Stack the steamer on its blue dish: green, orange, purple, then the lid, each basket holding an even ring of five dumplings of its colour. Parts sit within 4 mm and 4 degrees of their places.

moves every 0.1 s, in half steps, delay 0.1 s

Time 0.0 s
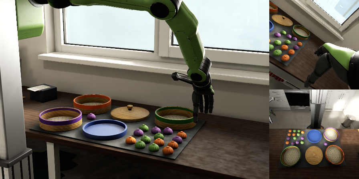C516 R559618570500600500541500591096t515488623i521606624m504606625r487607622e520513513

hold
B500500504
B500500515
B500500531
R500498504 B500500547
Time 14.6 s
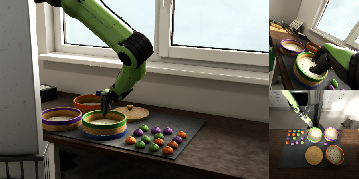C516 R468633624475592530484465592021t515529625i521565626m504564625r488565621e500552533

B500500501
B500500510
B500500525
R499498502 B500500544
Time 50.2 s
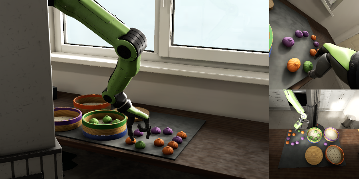C516 R506657606508598481596498528032t515514625i515579626m506544574r490540566e495554562

R500528500498502504500
R500520500t500505500i500496500
R500512500t500512500i500488500
Rt500505499i500495499m500500499r500500499
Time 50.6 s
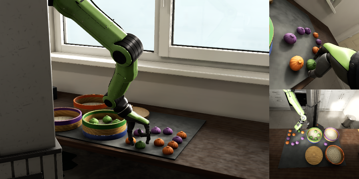C516 R506662606506598480596500528026t515519625i515575626m506544574r490540566e493558562

Rt500502500i500498500m500500501r499500500
R500500500t500503499i500496499m500499500
Rt500507499i500492499m500500498r500500498
Rm500500497r501500497
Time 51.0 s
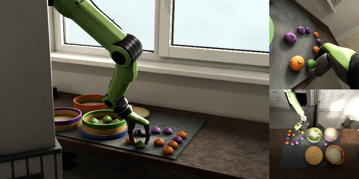C516 R506662606506598480596500528021t515521624i515572625m506543573r489540565e493558562

R500496500i501494499m500500497
R497482501499500497500m500500497r500500497
R494462503500498496500m500500497r500500497
R476442519503496495500m500500497
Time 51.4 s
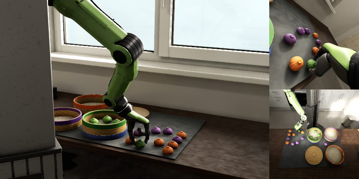C516 R506658607508598480596498528021t515522624i515571625m506544569r490540561e494555563

R454432537505494496500m500500497r500501498
R435434554505494496500
R426442563504496497500
R423450570503496499500
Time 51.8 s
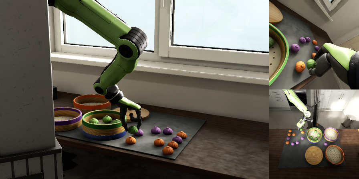C516 R494645617511598484595494532020t515522624i515571625m506544566r490541559e497553567

R424456573
R423468577500498504500
R426486576500498509500
R443520558496498512500
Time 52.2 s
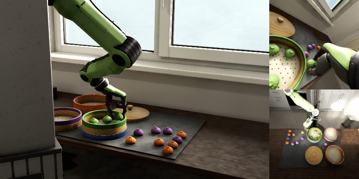C516 R481638630510598485594496533020t515523624i515570625m506544566r490541559e492561571

R464552535489498512500
R484564514490500511500
R496560503494500508500
R501548498497502505500
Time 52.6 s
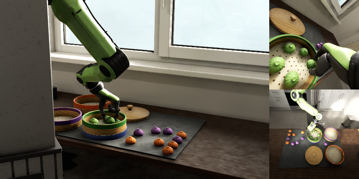C516 R474649636502598478594506533019t515523624i515570625m506544566r490541559e480573576

R501534498500502504500
R500520500501500503500
R501512498t501504500i500496500
R500504500500500500500t500501500i500499500
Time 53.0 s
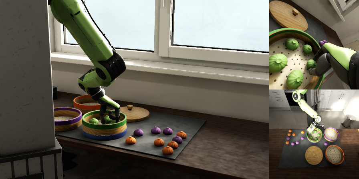C516 R474655636499597478594508533019t515523624i515570625m506544566r490541559e478575576

Rt500499500i500501500
Rt500498500i500502500
Rt500496500i500503500
Rt500496500i500504500
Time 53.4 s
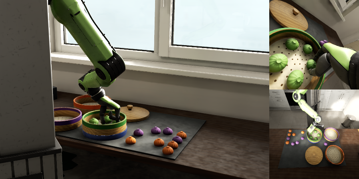C516 R474655636499597478594508533023t515521624i515572625m506544566r490541559e477575576

Rt500496500m500500501r500500501
Ri500503500m500500504r500499504
Rm500500506r500499505
Rm500500506r500499504
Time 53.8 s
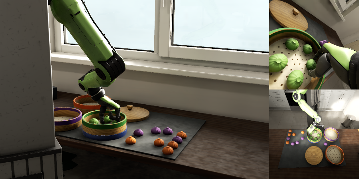C516 R474655636499597478594508533028t515517624i515576625m506543569r490541562e478575576

Ri500501500r500500503
hold
Rm500500501
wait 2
R498488499
R498472499502498496500
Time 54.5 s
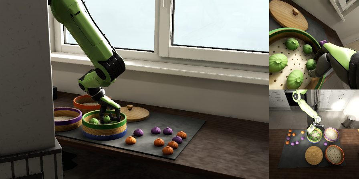C516 R474655636499597478594508533029t515517624i515577625m506543574r490540566e478574576

R498456499503496495500
R498448499501494494500
R498454499501494494500
R497466501
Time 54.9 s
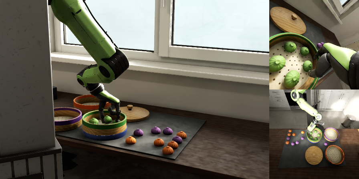C516 R474645636504598479593504536029t515517624i515577625m506543574r490540566e482571575

R498480499501498498500
R500488500
hold
R500498500500500500500
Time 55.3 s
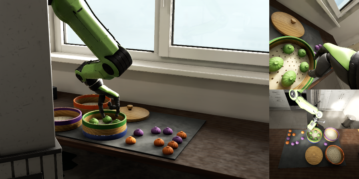C516 R474642636505598480593502537029t515517624i515577625m506543574r490540566e484570576

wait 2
Rt500499500i500502500m500500501
Rt500493501i501509501m499501511r500499505
Rt500483501i503517501m498511532r499502526
Rt500476499i505524499m498540546r498528551
Rt500479498i505517499m498559538r497557549
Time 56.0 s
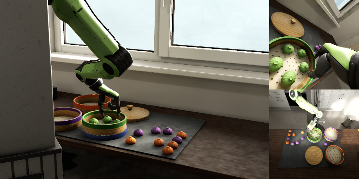C516 R474641636506598480593502537041t515510625i516586626m506544588r490538574e484570575

Rt500487497i503510498m500551517r499558528
Rt500494499i501504499m500523502r500540505
Rm500509499r500516498
Rr500508498
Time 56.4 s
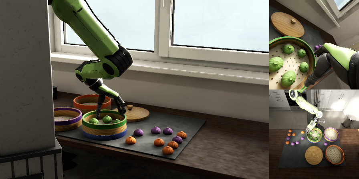C516 R474641636506598480593502537096t515488623i521604625m504603625r488602623e484570575

hold
R499490502501498498500
R498472504502494496500
R494462515504486497500
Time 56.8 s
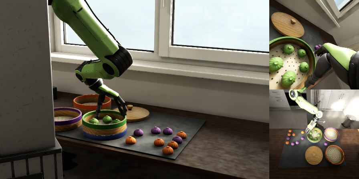C516 R474640636506598480592502538096t515488623i521606624m504606625r488607622e485569576

R490462533504474500500
R485472551505466503500t500513501i500492501m500492500r500491500
R482484561504462505500t500517501i500488501m500488500r500488500
R481494567506462505500t500515501i500487501m500488500r500488500
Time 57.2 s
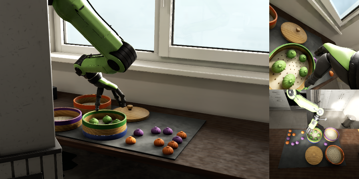C516 R471633644509598485584501555092t515495624i521600625m504602625r488601622e488566579

R479500570506462505500t500513500i500488500m500488500r500488500
R479504570506462505500t500514500i500488500m500488500r500488500
R479506570507462504500t500513500i500489500m500488500r500488500
R478508572509462505500t500511500i500489500m500488500r500488500
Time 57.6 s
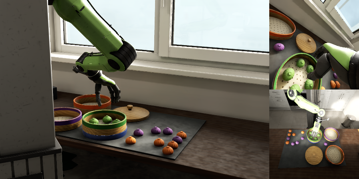C516 R467634659509599491565501576057t515513624i521584626m504586625r488586622e487567584

R477510574510462503500t500509500i500488500m500488500r500488500
R478514572510462503500t500508500i500488500m500488500r500488500
R479514570511462501500t500499500i500498500m500499500r500494500
R478514568513462500500t501504499i500497499m500499499r500495500
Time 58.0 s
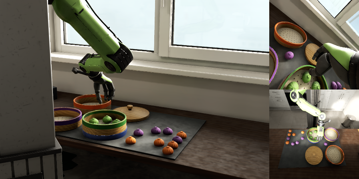C516 R462636674508600499543497590032t515524624i521570626m504571625r488571622e482570589

R476514567514462498500t500503500i500496500m500495500
R477516565515464497500t500503500m500495500
R477516562517464498500t500502500m500496500
R476518559518464496500t500503500i500498500
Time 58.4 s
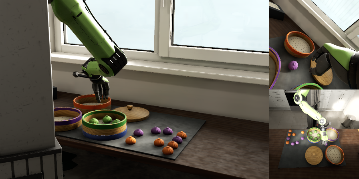C516 R458639686508599510520489597027t515526624i521567626m504568625r488568622e478573592

R476516555519466494500t500506499i500497499
R477516549519470494500t500501500i500499499
R480516539519474494500t500498500i500501500m500499500
R484518526516478495500
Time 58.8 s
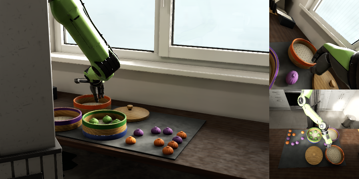C516 R452643699508596526493474596021t515530624i521564625m504567625r488567622e470578597

R492516516512484495500
R496514507508490497500
R498510504505494498500
hold
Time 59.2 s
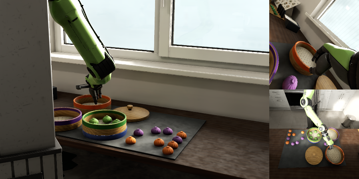C516 R451646703507594534482467593024t515527624i521566625m504566625r488567622e467579599

hold
hold
R500514500
R500528500
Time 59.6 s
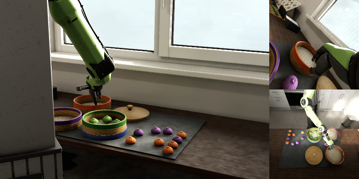C516 R451648703507593535482467593024t515527624i521566625m504566625r488567622e466579599

R498544499
R497548501500500500500
R498544499
R498532499t500503500i500496500m500496500r500496500
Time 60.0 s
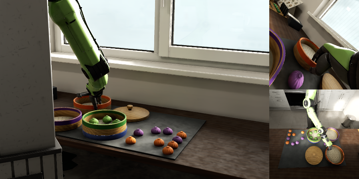C516 R450657703507594534481467593024t515527624i521566625m504566625r488567622e460581602

R500520500t500504500i500495500r500495500
R502512501i500495500m500495500r500495500
Rt500503500i500495500m500495500r499500500
Rt500503500i500495500m500495500r500501500
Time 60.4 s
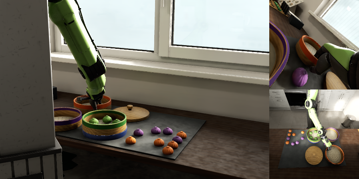C516 R451660703507594535481467593015t515531624i521560626m504561625r488563622e458582604

Rt500503500i500495500m500495500
Rt500503500i500494500m500495500
Rt500503500i500494500m500495500
Rt500503501i500495500m500497500
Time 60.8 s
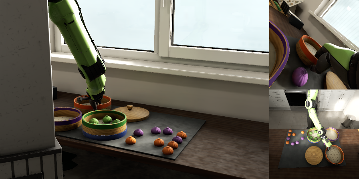C516 R451660703507594535481467593007t515534624i521554626m504556626r488564622e458582604

Rt500499500m500499499
Rt500505498i500496498m500498498r500499500
Rt501511496i500493497m500498499r500498499
R500500500500500500500i500495498
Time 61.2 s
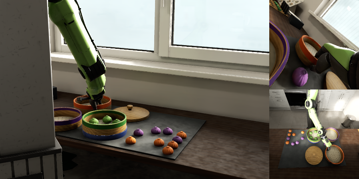C516 R451660703507594534481467593003t515535624i521550625m504555625r488563621e458582604

Rm500497499
hold
Ri499495498m501496498
Rt501510497
hold
Rt502511497i500495498
Ri500494498
hold
R500498500t502511496m500496498
Rt502512496
R500492500
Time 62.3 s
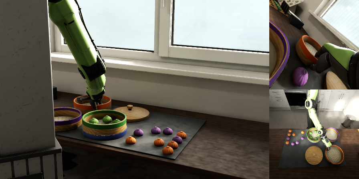C516 R450660703507594534481468593002t515536624i521551626m504554625r488562621e458582604

R503484499503498499500i499493497
R505470496507494499500
R506456488511490501500
R510444472514486503500t502513496
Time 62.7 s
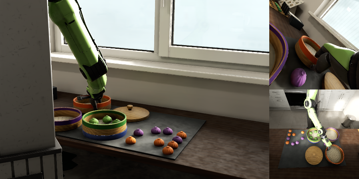C516 R451657702507593536480466592002t515535624i521551625m504554625r488563621e461581602

R514438451513478505500t502514495m500495498
R523438438513474505500
R540444433510470503500
R552452435504470500500
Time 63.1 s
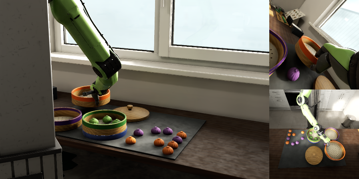C516 R454644692498589545466457584002t515536624i521551625m504554625r488563621e481571589

R561460435500468500500
R561468435498464499500
R560474432498462499500
R558480429497462501500
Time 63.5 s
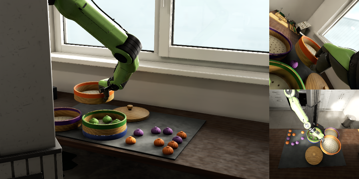C516 R466636678488590542446458573002t515536624i521551625m504554625r488563621e497554587

R558486424499464502500
R555490420499466502500
R553494417500470500500
R548494417500474500500
